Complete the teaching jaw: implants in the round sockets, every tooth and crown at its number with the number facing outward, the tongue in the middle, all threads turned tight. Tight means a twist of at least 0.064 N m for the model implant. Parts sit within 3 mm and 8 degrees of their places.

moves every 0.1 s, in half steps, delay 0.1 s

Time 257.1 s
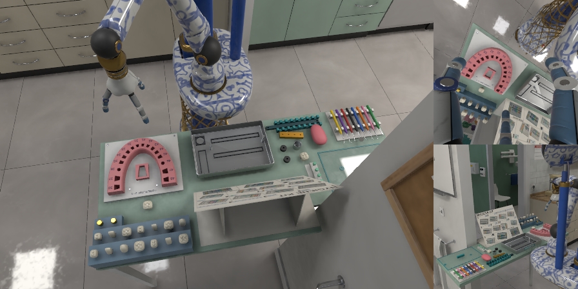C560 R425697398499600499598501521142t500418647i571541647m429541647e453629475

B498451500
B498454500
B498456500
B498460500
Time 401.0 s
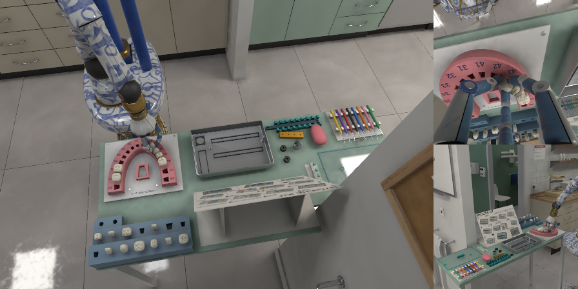C560 R441746388512596477585478452019t500483646i515509647m484509646e399623444

hold
hold
R500496500
R500482500
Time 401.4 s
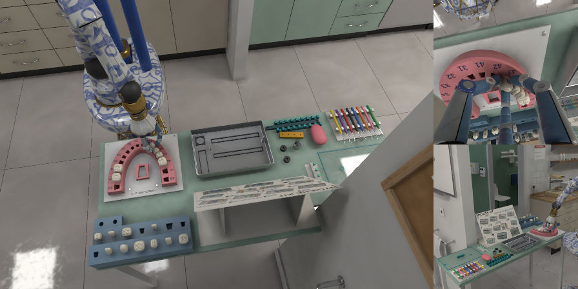C560 R441745388512596477585478452021t500482646i516509647m484509646e399623444

R501464497i501501500
R504448487498498501500t500499500m499500500
R509440469499496503500
R518454430500492504500i501500500
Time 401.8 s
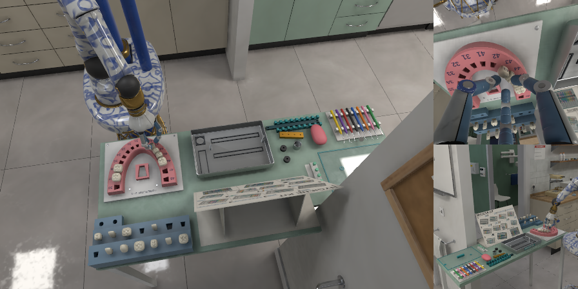C560 R442735385512596476586478453022t500481646i516510647m483509646e397622450

R526472397500488504500t500499500m499501500
R531482379501488506500
R530484382499488507500
R530484382498486505500
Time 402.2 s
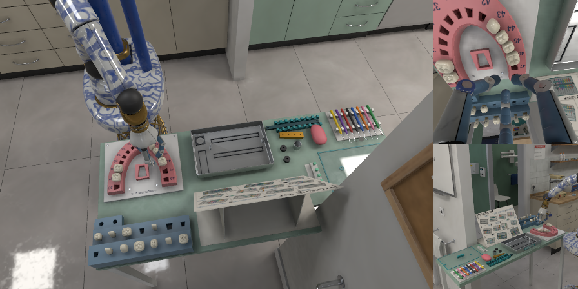C560 R448730361509597478590483461024t500480646i517510647m482510646e402626431

R531484381498484505500
R531484381496484506500
R531484379496484506500
R531486381498486505500
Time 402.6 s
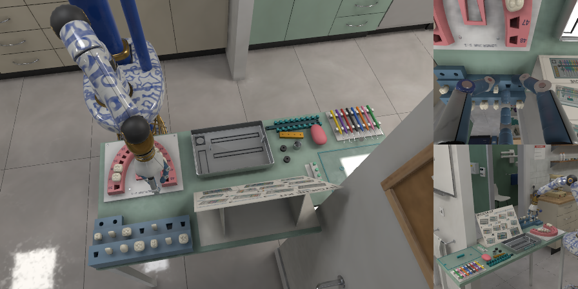C560 R455726335506598479595488472024t500480646i517510647m482510646e408636411

R531486381498486505500
R531486381496486506500
R531488385496488506500
R527504403497490504500
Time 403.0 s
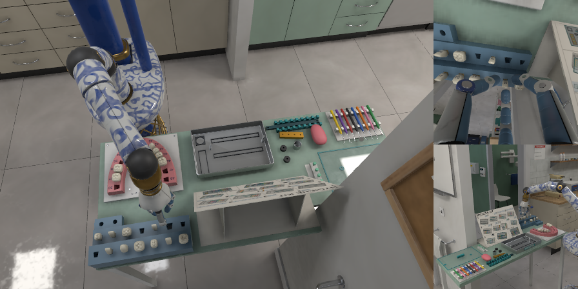C560 R462722310503598480598493482024t500480646i517510647m482510646e417656391

R518524430496492502500
R510532463
R505532488
R501522497
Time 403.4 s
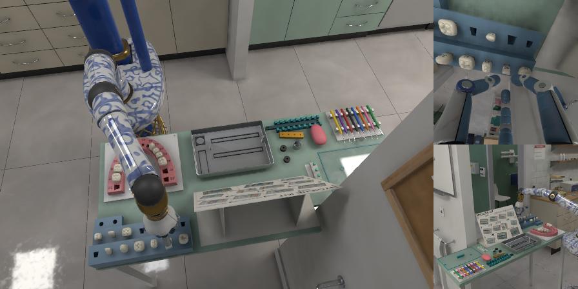C560 R464728300503598480599494485024t500480646i517510647m482510646e423671384

R501512497
R502504499500500500500
hold
hold
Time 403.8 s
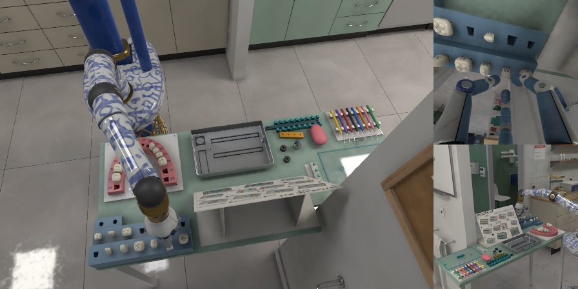C560 R465730300503598480599494485024t500480646i517510647m482510646e423671384

R500500500
R500510500
R498522501500498500500
R498530501
R500532500
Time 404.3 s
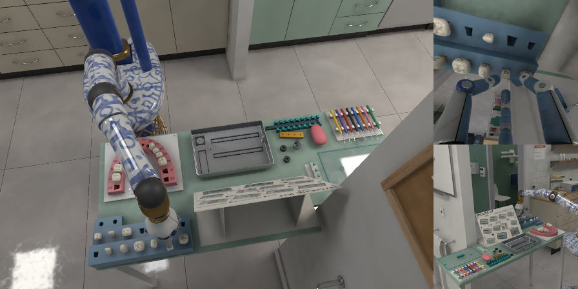C560 R465733300503598480599494486024t500480646i517510647m482510646e422671383

R500526500
R500516500
hold
hold
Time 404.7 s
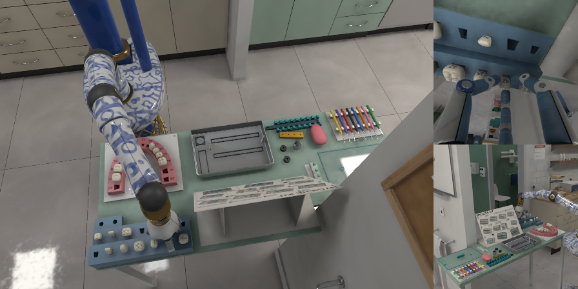C560 R465738300503598480599494486024t500480646i517510647m482510646e422671383

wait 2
Rt500502500i497498500m502499500
Rt500504500i496497500m504498500
Ri496497500
Rt500504501i495497500m504498501
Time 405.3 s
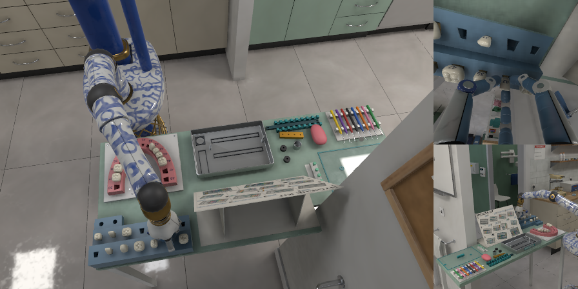C560 R465738300503598480599494486017t500483646i514508647m485509646e422671383

Rt500504500i495498499m504498500
Rt500504500i495497500m504497500
Rt500502499i497498498m503498498
Rt500506497i492495495m508495495
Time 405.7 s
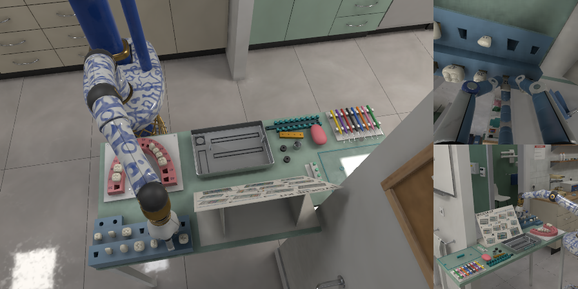C560 R465738300503598479599494486012t500486647i511506647m487508647e422671383

Rt500510495i487493492m514492492
Rt500511495i486493492m514492492
Rt500510495i487493492
R500494500
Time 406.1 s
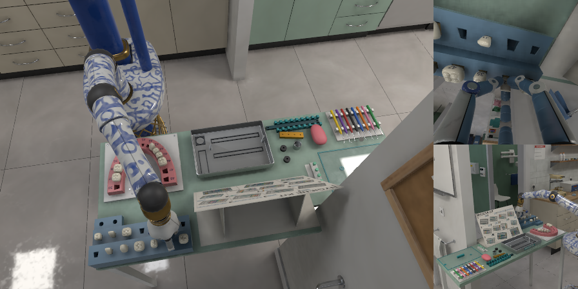C560 R465738300503598480599494486010t500487646i510506646m488507646e422671383

R500486500
R500478500
R498472501
R500466500
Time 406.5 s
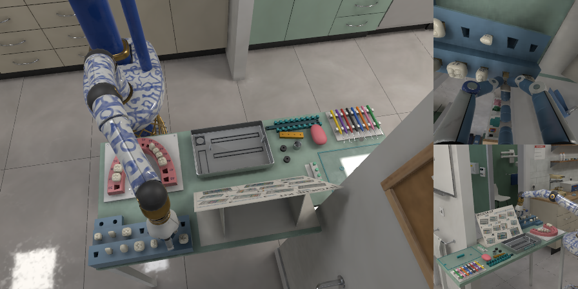C560 R465734300503598479599494486010t500487646i510505646m488507646e422671383

R499460503
R497454515500504500500
R491450531500506500500
R483464563500510500500
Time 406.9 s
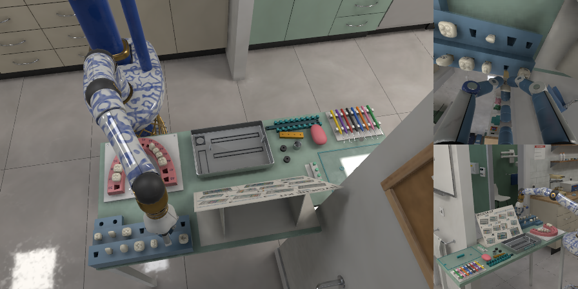C560 R464724303503598479598494484010t500487646i510505646m488507646e421664387

R472488591503514501500
R466498605503516501500
R466500609502518499500
R469500610502518499500
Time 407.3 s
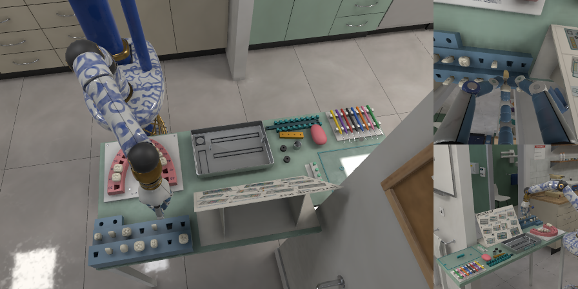C560 R457723325501598479596493472010t500487646i510505646m488507646e412642404

R468500608503518501500
R469502610503520501500
R470502609503520501500
R469500608503520501500
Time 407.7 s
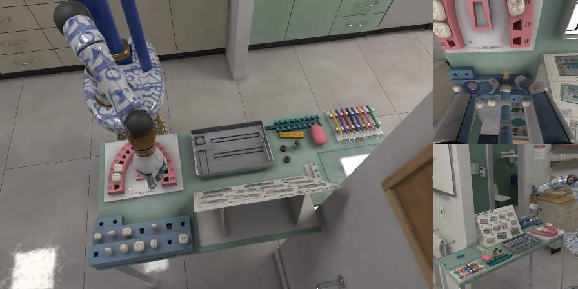C560 R449723349498598478591492459010t500487646i510506646m488507646e407629423

R468500608503520501500
R469502608503518501500
R469502608503518501500
R469502608503518501500
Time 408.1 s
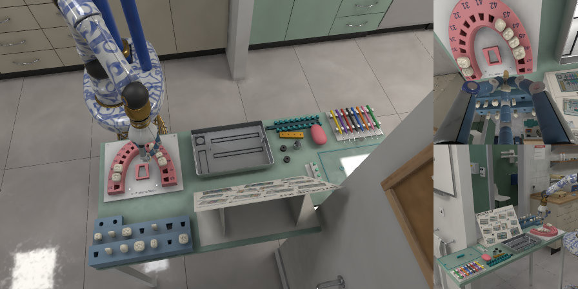C560 R442724373496598479584492446010t500487646i510506646m488507646e400623442

R469506603503516501500
R477526579503512501500
R489548548503508501500i488494493m515493492
R495554521
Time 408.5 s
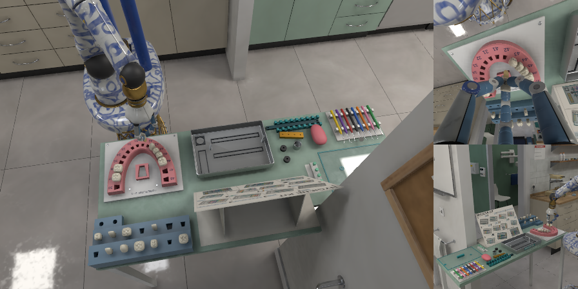C560 R436730390494598479578492438010t500487646i510506646m488507646e396622453

R498548505503502501500
R500530500
R500514500
R500504500
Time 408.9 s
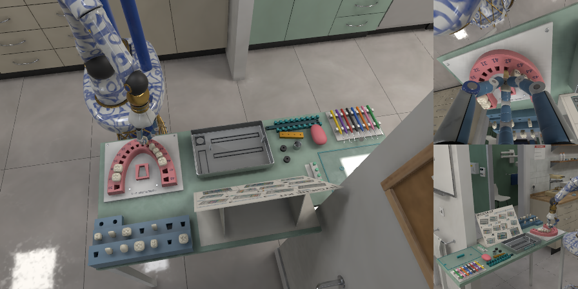C560 R436737391493598481578493438010t500487646i510506646m488507646e398623448

R500502500
hold
hold
hold
R500502500497498499500
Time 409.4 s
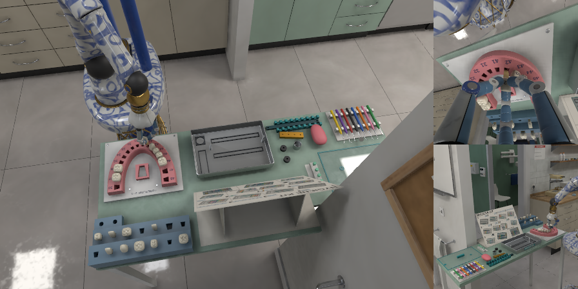C560 R436737391493598481578493438010t500487646i510506646m488507646e398623448

R500504500494498496500
R498508501
R500510500
R500510500
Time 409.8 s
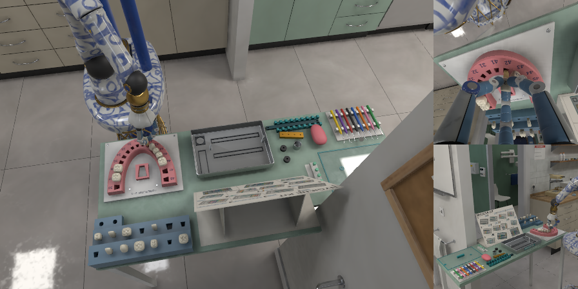C560 R436739391495597478578490438010t500487646i510506646m488507646e398623448

R500510500500498500500
R500510500
R500512500
R501512502
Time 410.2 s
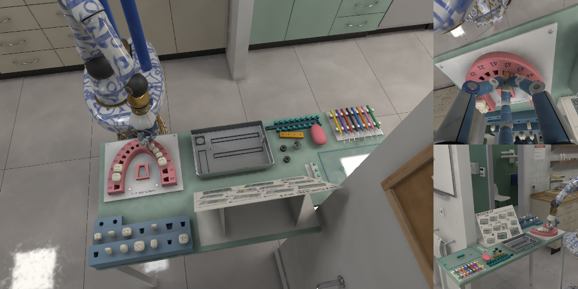C560 R436742391495597478579490439010t500487646i510506646m488507646e399623446

R499510503
R498510501
R500510500
R502510499
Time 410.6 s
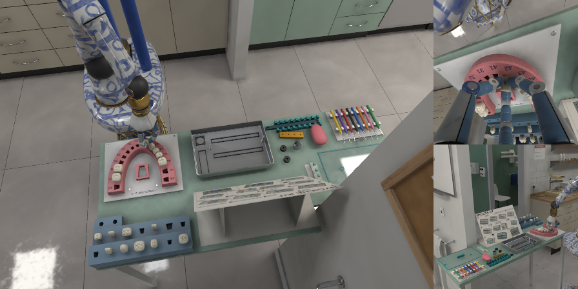C560 R436744391495597478579490439010t500487646i510506646m488507646e400623444

R500510500
R500510500
R500508500
hold
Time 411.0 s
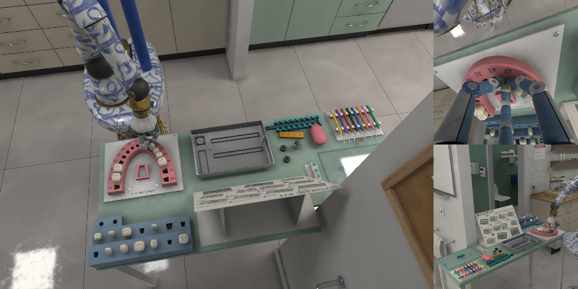C560 R436746391495597478579490439010t500487646i510506646m488507646e401624442

hold
Rt500508496i489495494m513493493
Rt500504498i495498497m506497497
Rt500499500i501500500m500501500
Rt500499500i501500500m499501500
Rt500498500i501501500m499501500
Rt500498500i502501500m498501500
Rt500498500i502502500
Rt500498500m498501500
Rt500499500i502502500m499500500
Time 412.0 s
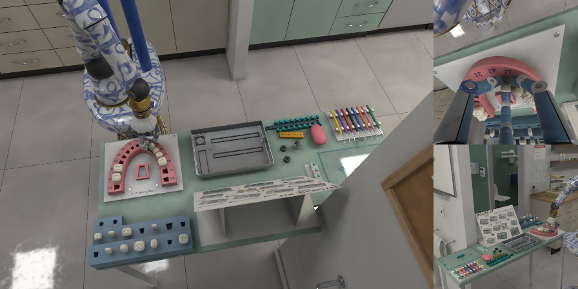C560 R436746391495597478579490439017t500484646i513507646m485509647e401624442

R500488500t500499500i502501500
R500472500
R499454494500498500500
R496440484501496502500
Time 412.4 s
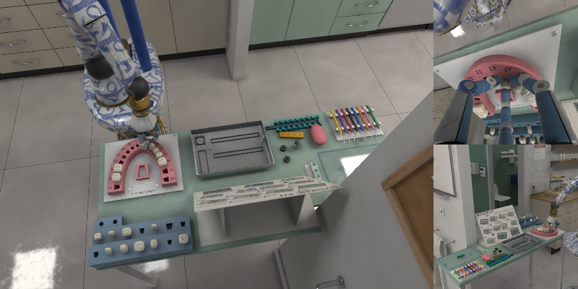C560 R436742391495597478579490439020t500483646i515509646m484509647e399623447

R492446453502490504500
R485464413504484503500t500499500
R481480388505480504500
R480486385503478505500
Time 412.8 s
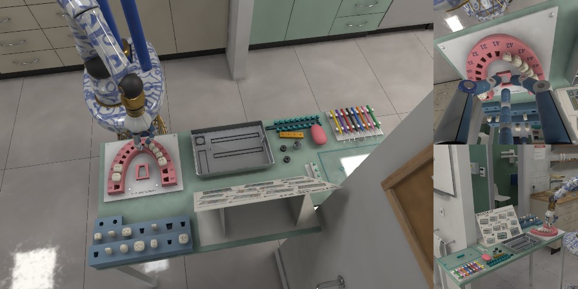C560 R434732377495598480584493447020t500482646i515509646m484509647e399623442

R478486386503476505500
R479486383503476505500
R479486383502474504500
R479486383502474504500
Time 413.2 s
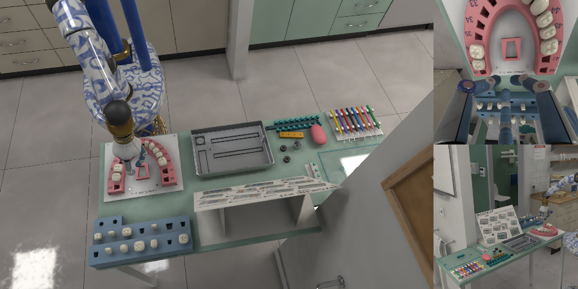C560 R430729352495598482593498463021t500482646i515509646m484509647e401628424

R479486383501474506500
R478488381501472506500
R478488381502474504500
R479488383502474504500
